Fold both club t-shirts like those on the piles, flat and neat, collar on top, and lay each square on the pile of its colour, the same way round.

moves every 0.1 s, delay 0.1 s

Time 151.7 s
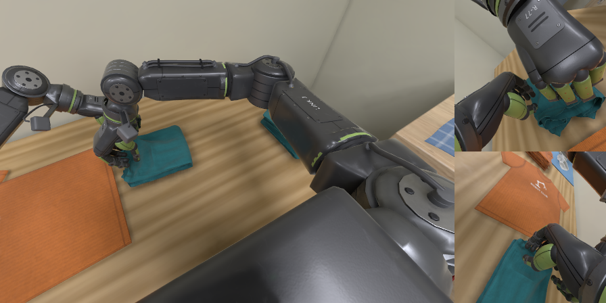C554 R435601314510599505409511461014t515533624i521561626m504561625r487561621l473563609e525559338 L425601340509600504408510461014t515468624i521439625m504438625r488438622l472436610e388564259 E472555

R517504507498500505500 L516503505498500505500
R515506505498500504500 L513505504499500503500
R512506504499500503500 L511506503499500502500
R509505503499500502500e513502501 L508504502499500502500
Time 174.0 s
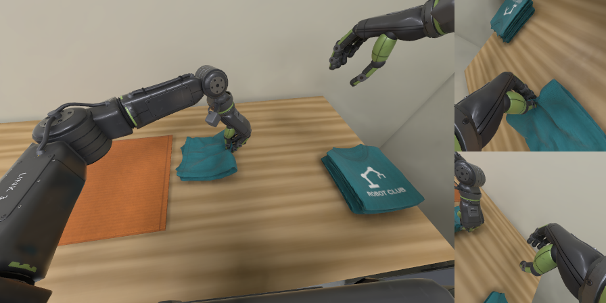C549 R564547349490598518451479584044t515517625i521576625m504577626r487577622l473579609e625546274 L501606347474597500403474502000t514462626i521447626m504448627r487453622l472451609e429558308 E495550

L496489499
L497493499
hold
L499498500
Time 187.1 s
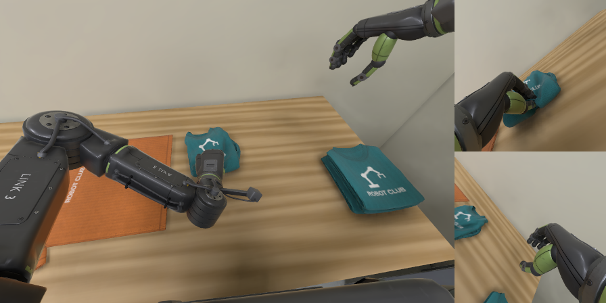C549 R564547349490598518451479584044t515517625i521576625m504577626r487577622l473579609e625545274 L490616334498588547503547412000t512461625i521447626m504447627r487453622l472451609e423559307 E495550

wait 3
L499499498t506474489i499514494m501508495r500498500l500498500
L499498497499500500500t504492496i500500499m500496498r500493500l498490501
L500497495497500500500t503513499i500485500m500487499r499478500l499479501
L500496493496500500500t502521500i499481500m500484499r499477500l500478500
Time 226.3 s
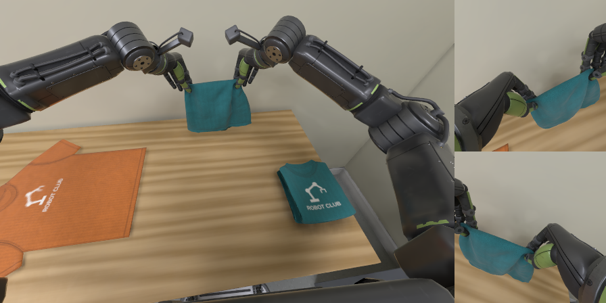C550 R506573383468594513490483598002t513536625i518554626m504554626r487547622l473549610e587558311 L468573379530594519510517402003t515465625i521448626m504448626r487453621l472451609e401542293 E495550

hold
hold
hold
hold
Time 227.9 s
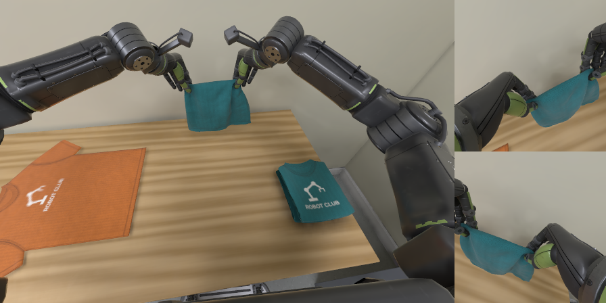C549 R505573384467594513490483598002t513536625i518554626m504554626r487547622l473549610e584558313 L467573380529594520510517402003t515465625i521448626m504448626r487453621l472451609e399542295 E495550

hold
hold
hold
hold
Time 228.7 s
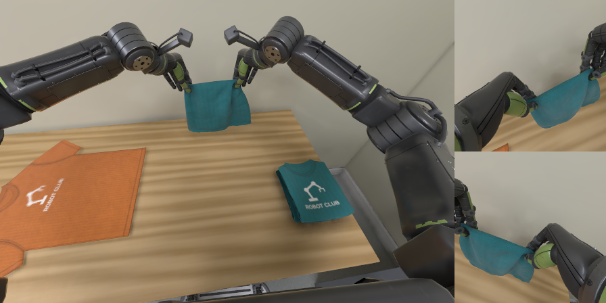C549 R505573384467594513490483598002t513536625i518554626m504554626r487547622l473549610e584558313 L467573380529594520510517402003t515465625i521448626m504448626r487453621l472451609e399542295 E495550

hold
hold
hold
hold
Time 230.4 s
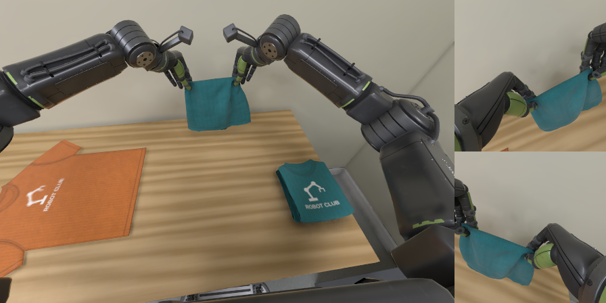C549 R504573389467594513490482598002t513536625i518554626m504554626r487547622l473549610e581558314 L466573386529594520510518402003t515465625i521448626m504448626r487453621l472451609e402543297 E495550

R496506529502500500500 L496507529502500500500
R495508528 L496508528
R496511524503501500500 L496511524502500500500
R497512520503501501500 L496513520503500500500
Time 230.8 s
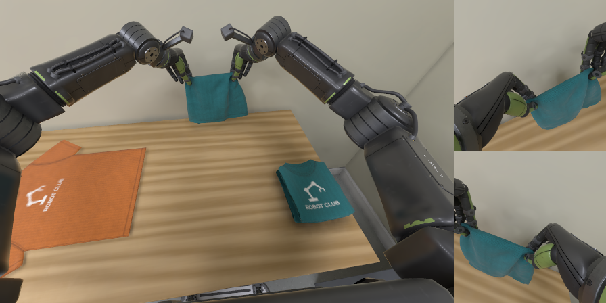C549 R502576402468593515489481598002t513536625i518554626m504554626r487547622l473549610e572558317 L464576398529593522510520402003t515465625i521448626m504448626r487453621l472451609e409546301 E495550

R497515514503500501500 L497514515503500501500e513508506
R497515510 L498515510e510507503
R498518505500500500500 L498517504e506508503
R498521499498500500500 L498521499499500499500
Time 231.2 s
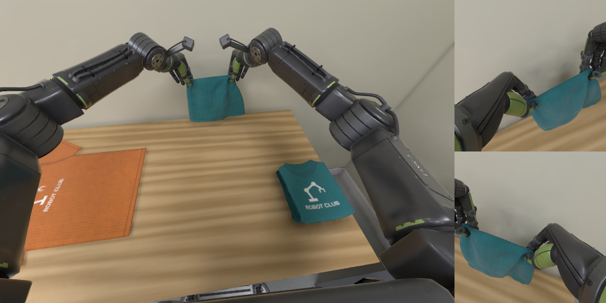C549 R501582410467592518490477597002t513536625i518554626m504554626r487547622l473549610e567560318 L463582406528593524509523403003t515465625i521448626m504448626r487453621l472451609e414549303 E495550

R499521495497500499500 L498521495497500499500
R500522490497500499500 L499522490496500500500
R501519483e512510496 L501518483
R502515477501499500500 L502514477501501500500
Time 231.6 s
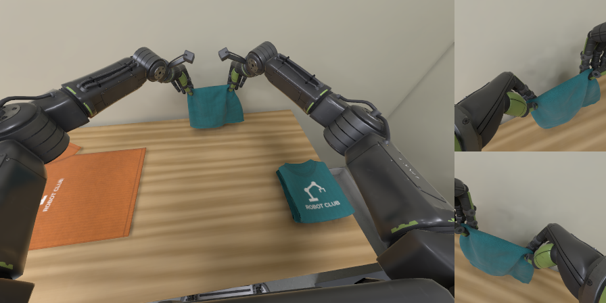C549 R500592408468593515489481598002t513536625i518554626m504554626r487547622l473549610e566565317 L462592404529593521509519402003t515465625i521448626m504448626r487453621l472451609e413553303 E495550

R503512472502499500500 L503512471503501500500
R503511470502499500500 L503512470503501501500
R502512471503498500500 L502511472502502501500e483507489
R502513473503498500500 L502512473502502501500e485506490
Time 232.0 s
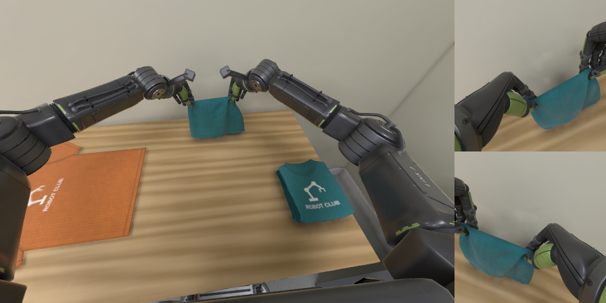C549 R501598398467593517488479597002t513536625i518554626m504554626r487547622l473549610e576570314 L463598394528593523508522403003t515465625i521448626m504448626r487453621l472451609e404557298 E495550

R503513474503498500500 L503512474503502501500e485506489
R503513474503498500500 L503513473503502501500
R502511474503498500500 L502512473503502501500
R502513474503498499500 L502512474503502501500
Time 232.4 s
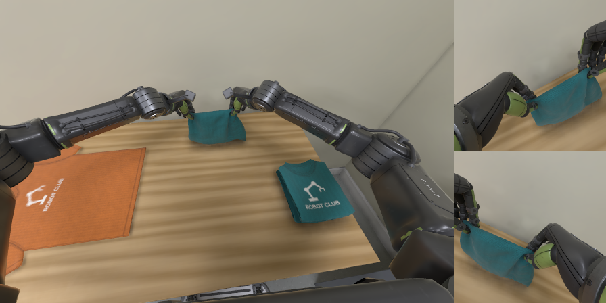C549 R502604387467592520486474595002t513536625i518554626m504554626r487547622l473549610e585576309 L464604383528592526505526404003t515465625i521448626m504448626r487453621l472451609e397560293 E495550

R502514475503498499500 L503514475503502501500
R502516476503498499500 L502515476503502501500
R502517477503498499500 L502517477503502502500
R502518477503498498500e510509489 L503517478503502502500
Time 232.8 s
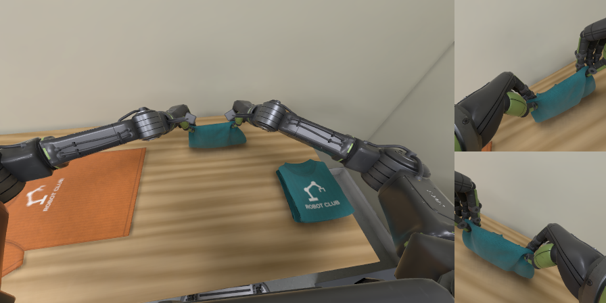C549 R503611377467591524483469594002t513536625i518554626m504554626r487547622l473549610e590582303 L465611373527592530502530405003t515465625i521448626m504448626r487453621l472451609e392566288 E495550

R502518477504497498500 L503517478503503501500
R502519478504497499500 L502518478504503502500
R501520480504497499500 L502520479504502503500e497514491
R502521481505498498500 L502521480505502503500e498514491
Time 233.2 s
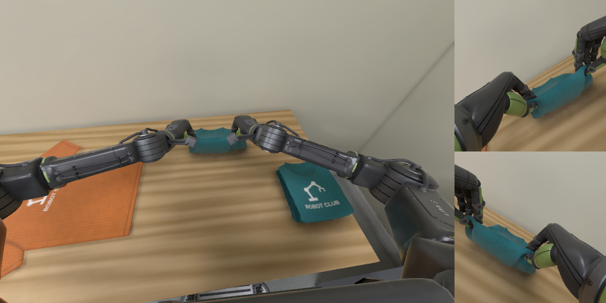C549 R504619367468591528479465591002t513536625i518554626m504554626r487547622l473549610e595587298 L466619364525591533497535406003t515465625i521448626m504448626r487453621l472451609e390573283 E495550

R502522481505498497500 L502521482505502503500
R501522481506498497500 L502522482505502503500
R501522482506498498500 L502521482505502503500
R501522482506498498500 L502521482506502503500
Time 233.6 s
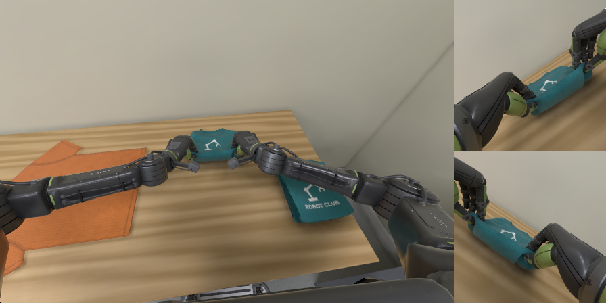C549 R505629360471589534475458587002t513536625i518554626m504554626r487547622l473549610e597594291 L467629356522589539493541409003t516465625i521448626m504448626r487453621l472451609e389580279 E495550

R501519483506498497500 L502519483506502504500
R501517485506498497500 L502517485505501504500
R501514488505499498500 L502514488504501503500
R501511491503499498500 L501511491503501502500e502507497
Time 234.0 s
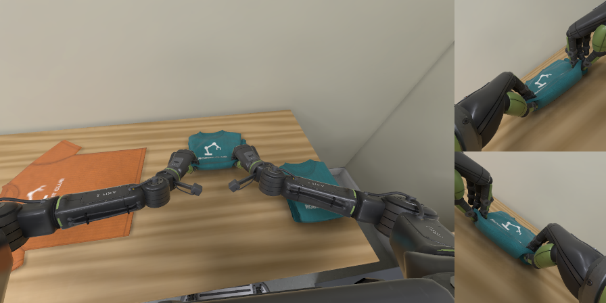C549 R505638354473587541470452582002t513536625i518554626m504554626r487547622l473549610e597600285 L468638350518587546488548413003t516465625i521448626m504448626r487453621l472451609e389587274 E495550

R500507494502499499500 L501507494502500502500
R500504496501500499500e500501499 L501504496501500501500
Re500499501
hold
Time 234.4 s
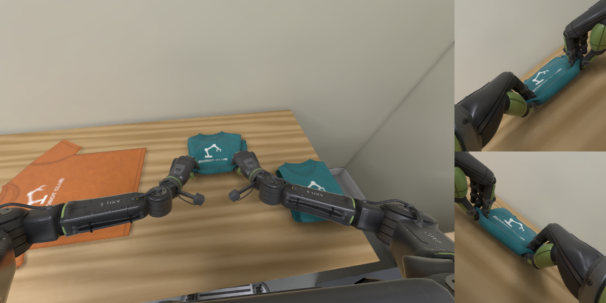C549 R505641351474586544469449580003t513536625i518554626m504554626r487547622l473549610e597602282 L468641347516586548486551415003t516465625i521448626m504448626r487453621l472451609e390590273 E495550

R500501499500500500500
hold
hold
hold
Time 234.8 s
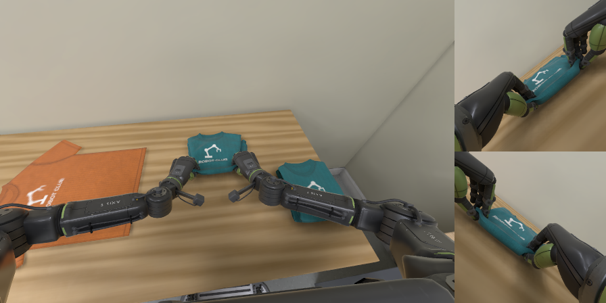C549 R505641351474586544469449580003t513536625i518554626m504554626r487547622l473549610e597602282 L468641347516586548486550415003t516465625i521448626m504448626r487453621l472451609e390590273 E495550

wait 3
R501499498t504520493i502486495m500495497r500502500l499501500 L500498498t501477491i499513495m500506497r500498501l499498500
R501498497t503507497i502498499m500503499r499511501l498508501 Lt500490496i500498500m500496499r499489501l499494501
R501498497t502492500i502512500m500514500r498524502l498520501 L499497497t499506498i500487500m500489499r498479501l498482501
R501497498t500485500i500517500m500512499r499522500l500522500 L499497497t499514500i499483499m500485500r499479500l500476500
R501497498t500483500i500517499m500515500r501515499l501515499 L500497497t499517500i499482499m500485499r501487500l501482499
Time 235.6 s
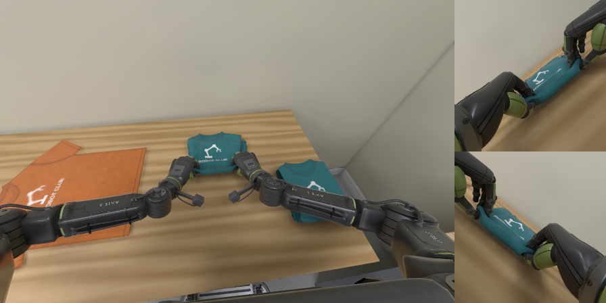C549 R506641350474586544469449580012t515534624i521560627m504562625r486563623l470562611e598602282 L468641347516586548486550415010t515466624i522441627m504441625r486439622l471440610e390589273 E495550

R501496498t500489500i500511498 L500497498t500511500i499489499m500489500r502492499
R501497497i500504499m500505501l501504499 L500496498t500504500i500496500l501497499
R501497497m500501500 L500496498m500498501
Rt500498500i500499500 L500497497t500499500i500501500
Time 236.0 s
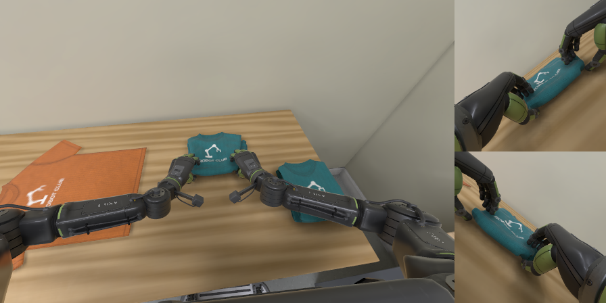C549 R506640350475586544469449580037t515521624i521573625m504573626r487572622l472573609e598602282 L468640346516586548486550415038t515480624i521427626m504427625r487428622l472426609e389589272 E495550

R500496498t500499500 L499497497
R500494498t500501500 L499495497
R500492498 L500492498
R500488498 L501488498
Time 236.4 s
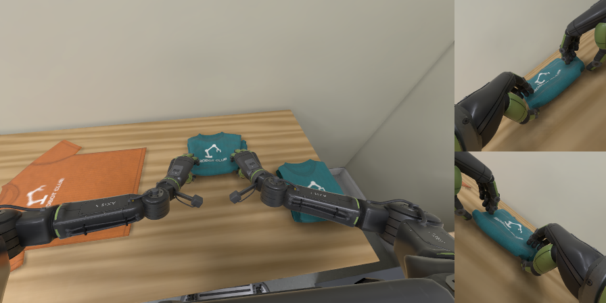C549 R506638349475586544469449580037t515520624i521572625m504572625r487572622l472575609e599601282 L468638345516586548486550415036t515479624i521428626m504427626r487428621l472425609e388589272 E495550

R500483498t500501500 L500484499
R500480500498500499500 L500481500499500501500
R500480504496501499500e501486515 L500481503496500501500
R501482513493501498500 L499482511493499501500e500480515
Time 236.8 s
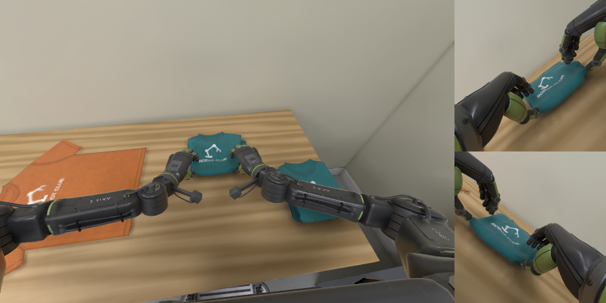C549 R506631349475587543469451581036t515521624i521572625m504573625r487572622l472575609e600599284 L468632345516587547485549414036t515479624i521428626m504427626r487428621l472425609e387586273 E495550

R501484521491502497500 L496484520491498501500
R500486529490502497500 L495487527490499501500
R499488533490502497500 L495489531489499501500
R499490534490502497500 L494490533489499502500
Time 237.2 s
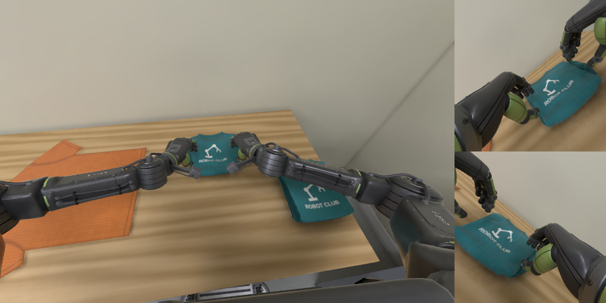C549 R506626359480593531469464588036t515521624i521572625m504573625r487572622l472575609e597591293 L466626354514593535487537408036t515479624i521428626m504427626r487428621l472425609e388578279 E495550

R500493533490502497500 L495493532490499502500
R501496531490502497500 L495497530490498501500e514481520
R500498529491501498500 L495500528490498501500
R499501529492501498500e479486518 L495501528491498501500
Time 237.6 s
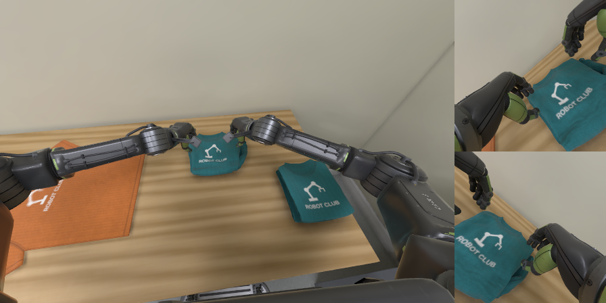C549 R506624372485597517470479593036t515521624i521572625m504573625r487572622l472575609e590584302 L463624368511597520489522403036t515479624i521428626m504427626r487428621l472425609e393569288 E495550

R499503529492502497500 L495503527491498501500
R499505529492502497500 L495505527491498501500
R499507527492502497500 L495507526492499501500
R500506522494502498500 L496507521493499501500
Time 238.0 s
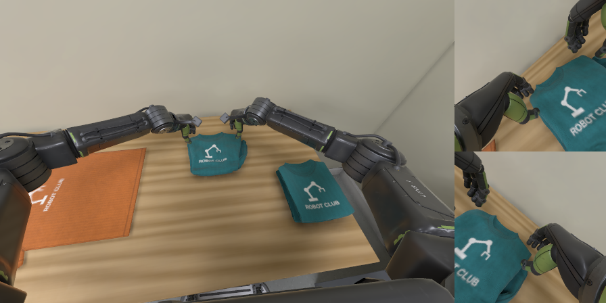C549 R506627385489599505471493596036t515521624i521572625m504573625r487572622l472575609e580579309 L461627379510599507491508401036t515479624i521428626m504427626r487428621l472425609e402565295 E495550

R500505517496501499500 L497505516495499501500
R500504511497501499500 L498503510497499501500
R500501506 L499502505
R500500502 L500501502
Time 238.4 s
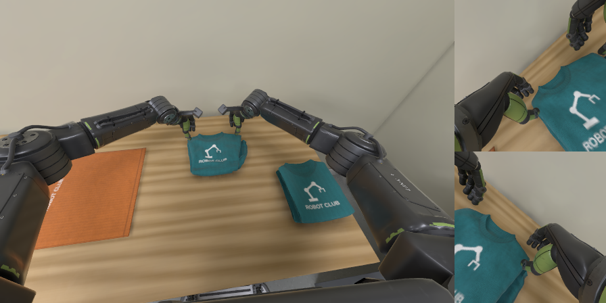C549 R505629392491600498473500596036t515521624i521572625m504573625r487572622l472575609e571577313 L459629386509600500492500400036t515479624i521428626m504427626r487428621l472425609e409565300 E495550

R500499500500500500500 L500500500500500500500
L500499499
hold
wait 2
R500501499 L500500500
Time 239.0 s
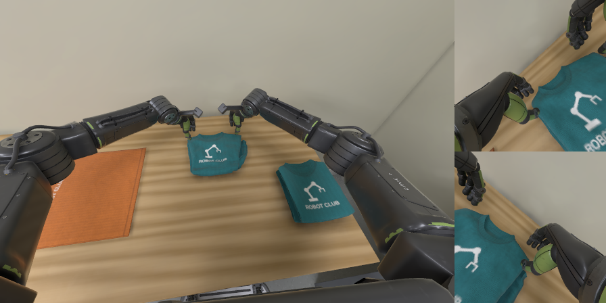C549 R505629392491600498473500596036t515521624i521572625m504573625r487572622l472575609e569577313 L459629386509600499492500400036t515479624i521428626m504427626r487428621l472425609e410565300 E495550

R501504500499500499500 L499502502499500500500
R500507501498500499500 L499506505497500501500
R500509501497500499500 L499509506497500501500
R500512502497499498500 L499511506497500501500
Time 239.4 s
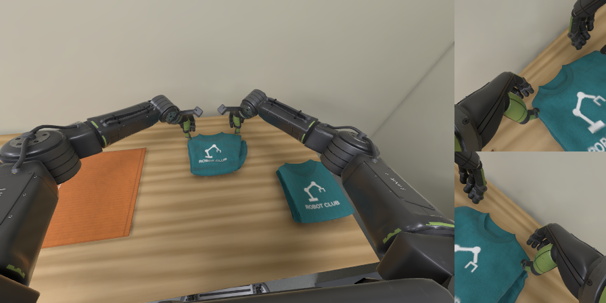C549 R505632393492600496473502596036t515521624i521572625m504573625r487572622l472575609e568578314 L459631388508600497492497400036t515479624i521428626m504427626r487428621l472425609e413566301 E495550

R500512502497499498500 L499512506497500501500
R500512501497500498500 L499512505497500501500
R500512500497500499500 L499512503497500501500
R500512500 L500511501
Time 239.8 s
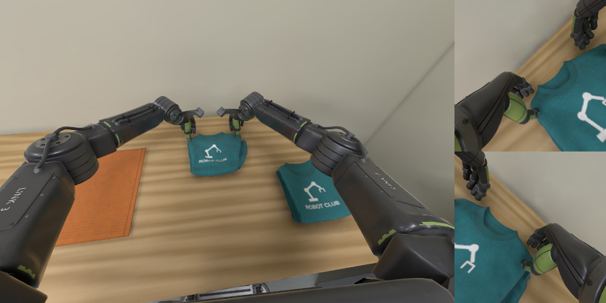C549 R505638394495599491472508596036t515521624i521572625m504573625r487572622l472575609e562578314 L458637391507599492492492401036t515479624i521428626m504427626r487428621l472425609e420569303 E495550

R500510500 L500511500
R500507499 L500508500
R500504498 L500505499
R501502498
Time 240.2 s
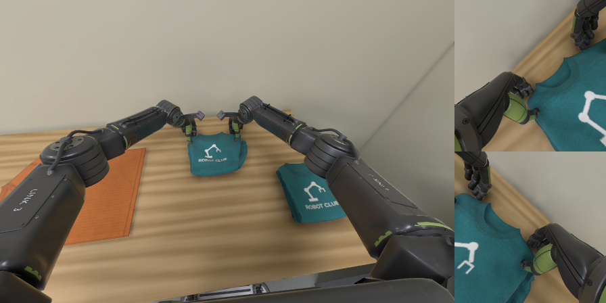C549 R505642394495599490472508596036t515521624i521572625m504573625r487572622l472575609e559580314 L458641392506599491492492401037t515479624i521428626m504427626r487428621l472425609e424572304 E495550

L500502498
hold
hold
Rt500505500i500496500m500495500r500494500l500495500 L500502497t500495500i500506500m500506500r500505500l500506500
R501500497 L500502496
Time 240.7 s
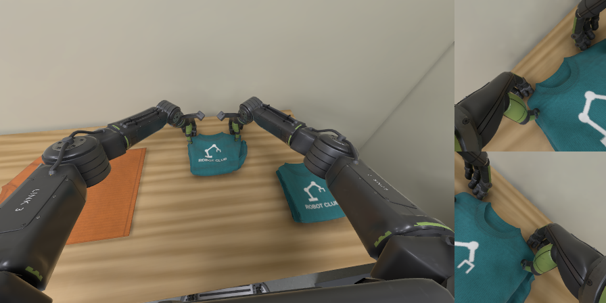C549 R505642395495599490472508596036t515521624i521572625m504572625r487572622l472575609e558580314 L458641392507599491492492401037t515480624i521428626m504428626r487428621l472425609e424572304 E495550

R501500496i500496500m500495500r500494500l500495500 L499502495i500506500m500506500r500505500l500506500
R501501496t500505500i500496500m500495500r500494500l500495500 L499502495t501495500i500506500m500506500r500505500l500505500
R501501496t500505500i500496500m500495500r500494500l500495500 L499502495i500506500m500506500r500505500l500505500
R501501496i500496500m500495500r500494500l500495500 L499502495t500496500i500506500m500506500r500505500l500505500
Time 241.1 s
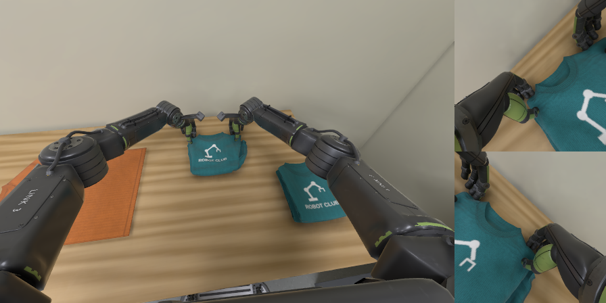C549 R505642394495599490472508596027t515525624i521568625m504567625r487565622l472569609e559580314 L458641391507599491492492401026t515476624i521435626m504435626r487433621l472432609e423572304 E495550

R502501496t500505500i500496500m500495500r500494500l500495500 L500502495t500496500i500506500m500506500r500505500l500505500e498498500
R501501496t500505500i500496500m500495500r500494500l500495500 L500502495t500496500i500506499m500506499r500505500l500504500
R501501496t500505500i500496500m500495500r500494500l500495500 L499502495t500496500i500507499m500506499r500505500l500505500
R502501496t500506500i500496500m500495500r500494500l500495500 L499502496t501495500i500506499m500507499r500505500l500505500
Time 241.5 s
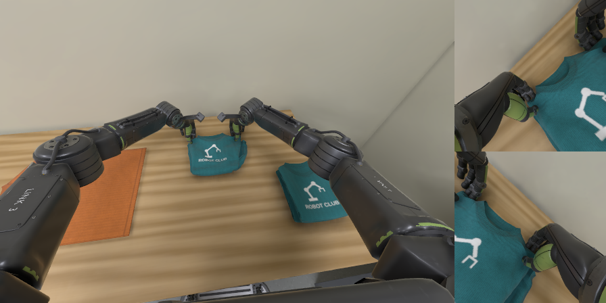C549 R506642393495599490472508596017t515530625i521563625m504560625r487558622l472562609e561581314 L458641390506599491492492401015t514472624i521442626m504441626r487440622l472439609e421571304 E495550

R502501496t500506500i500496500m500495500r500494499l500495500 L499503496t500495500i500505500r500505500l500505500
R501501496t500506500i500495500m500495500r500493499l501495500 L499503495t500495500i500505500m500506499r500505500l501505500
Rt500507500i500495500m500494500l501495500 Lt500494500i500506500m500506500r500505500l501505500
Rt500507499i500495500m500494500l500495500 Lt500494500i500507499m500506500r500505500l500505500
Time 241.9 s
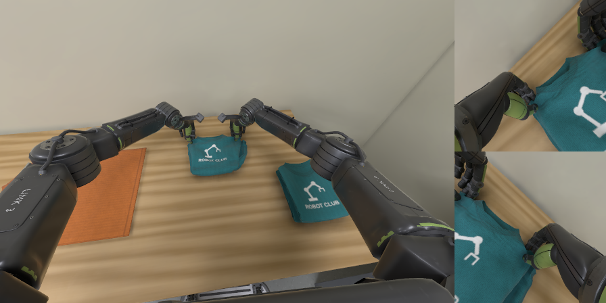C549 R506642392495599490472508596006t515535625i521558625m504555626r487550622l472556609e563581313 L458641389507599491492492401007t515468625i521446626m504446626r487446622l472445609e420571303 E495550

Rt500507499i500494500m500494499l500495500 Lt500493500i500506498m500506499r500505500l500505500
Rt500503499i500493500m500494499l500496500 L500503497t501490497i499507497r500504500
R501498498i500492499 L500500497t502482494i498511496m501506497
R501494498t500509498i500494498m501496498e503495502 L499496497t503476491i498514494m501507496
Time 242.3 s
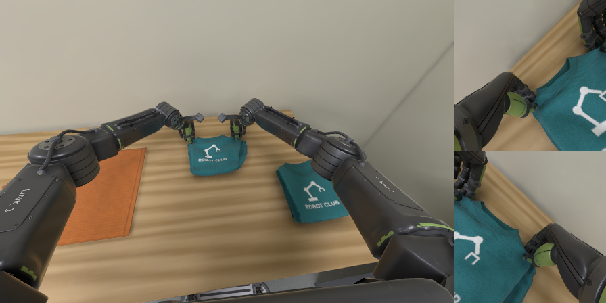C549 R506642392495599490472508596002t515536626i521555627m503551627r487547621l472550609e563581313 L458641389507599491492492401001t515466625i522450626m503451626r487452622l472450609e420571303 E495550

R501488497t501518495i499492497m501495497 L499489497
R501483496t502525491i499489495m501493496 L499483496
R501480496t502526490i499487495 L500480495
R500480496 L500481496
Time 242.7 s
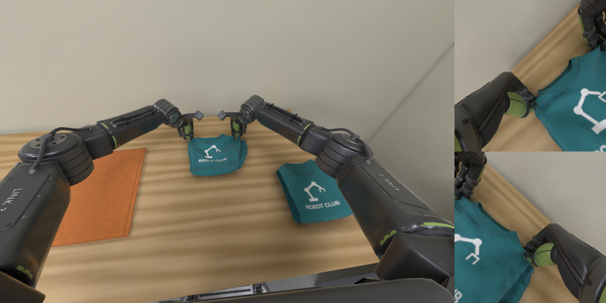C549 R506638390495599490472509596000t516538626i521553626m503550627r487547621l472549609e566579313 L458637388506599491492491401000t514465625i519451625m504452626r487453622l472451609e417568302 E495550

R500484497 L500485497
R500490498 L501489498
R501494499 L500493498
hold
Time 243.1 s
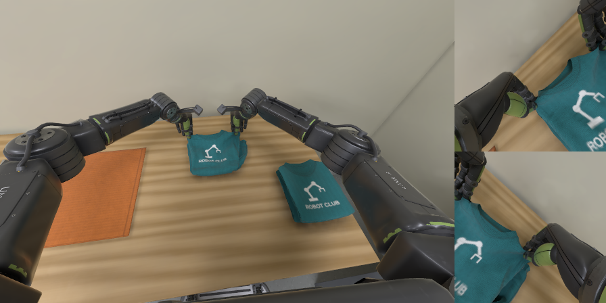C549 R506632390495599490472508596000t516539625i523553626m503550627r487547621l472549609e568576314 L458631387506599491492492401000t514465625i519451625m504452626r487453622l472451609e415565302 E495550

hold
R500499498
R500498498
R500495497 L501495497
R501489494501500500500 L501490494
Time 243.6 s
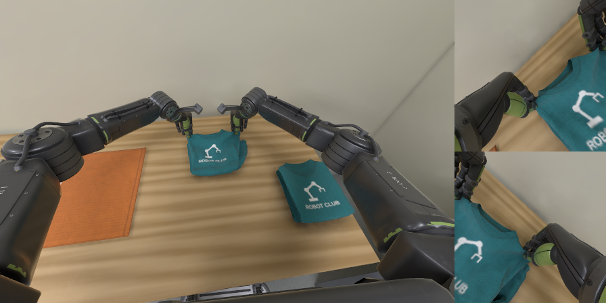C549 R506631389495599490472509596000t516539625i523553626m503550627r487547621l472549609e568576314 L458631387507599491492491401000t514465625i519451625m504452626r487453622l472451609e414565302 E495550

R501481490 L501481489501500500500e490488498
R501474485502501500500 L502474483502500500500
R502470481i497486494 L502470479502500500500
R502470477502500501500 L502471476502500500500
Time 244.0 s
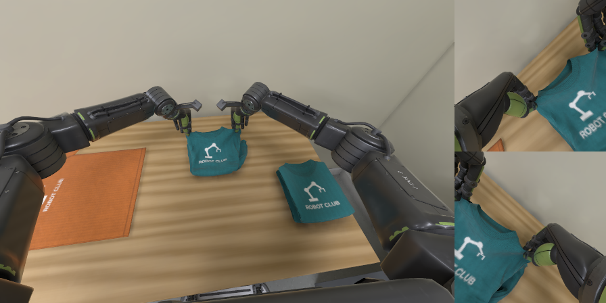C549 R507623385495600492473506596000t516539625i523553627m503550627r487547621l472549609e573574313 L458622382507600493492494401000t514465625i519451625m504452626r487453622l472451609e409560300 E495550

R502472475502500501500e520490496 L503472475503500500500
R503474474503500501500 L503474473503500500500
R503475472504500501500 L502476471504500500500
R503478469504500501500 L502477469504500500500
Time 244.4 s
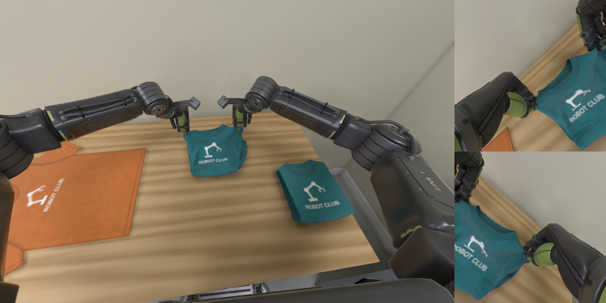C549 R508611375494600497473501596000t516540625i523554626m503550627r487547621l472549609e582571311 L460611371506600498493498400000t514465625i519451625m504452626r487453622l472451609e400555296 E495550

R502480469504500501500 L503479469504500499500e484491488
R502484471503500501500 L503483472504500499500e487491490
R502489478502500501500 L501489479
R502493486 L501493487501500500500
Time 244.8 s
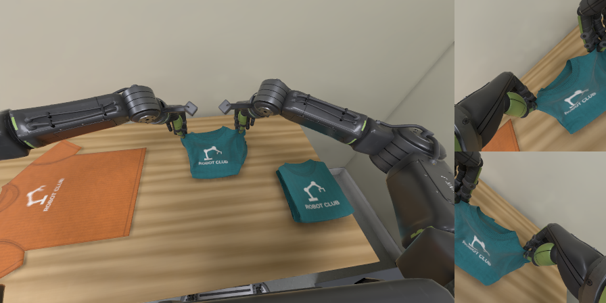C549 R509604363492600503473495596000t516540625i523554626m503550627r487547621l472549609e590570309 L461604359507600504493505400000t514465625i519451625m504452626r487453622l472451609e392551290 E495550

R501496494500500500500 L501496493
R500498498
L500499499
hold
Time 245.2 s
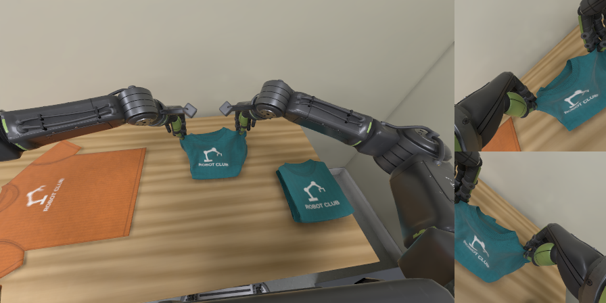C549 R509603360492600503473495596000t516540625i523554626m503550627r487547621l472549609e592569308 L461602357507600505493505400000t514465625i519451625m504452626r487453622l472451609e391550289 E495550

hold
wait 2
B497500500
B486500500
B470500500
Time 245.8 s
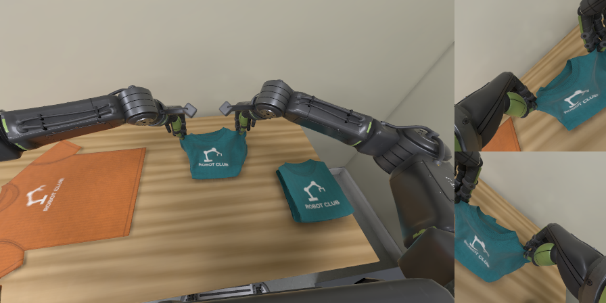C549 R509603360492600503473495596000t516540625i523554626m503550627r487547621l472549609e591569307 L461603357507600504493505400000t514465625i519451625m504452626r487453622l472451609e391550288 E495550

B456500499
B448500499
R501497495 B447500499
B453500500
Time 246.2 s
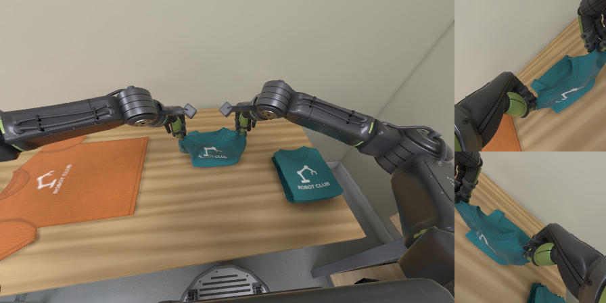C549 R509602359492600503473495596000t516540625i523554626m503550627r487547621l472549609e592569310 L461602356507600505493506400000t514465625i519451625m504452626r487453622l472451609e390550291 E495550

B466500500
B482500500
hold
hold
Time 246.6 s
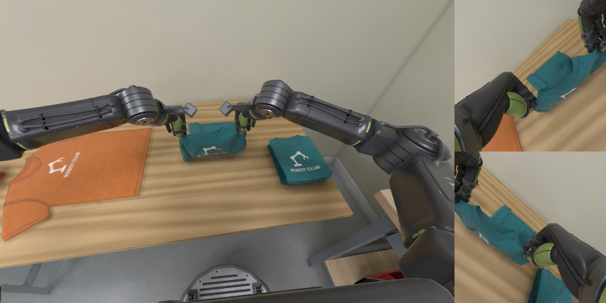C549 R509602362492600504473494596000t516540625i523554626m503550627r487547621l472549609e591570310 L461602358507600505493506400000t514465625i519451625m504452626r487453622l472451609e391550292 E495550

hold
hold
hold
hold
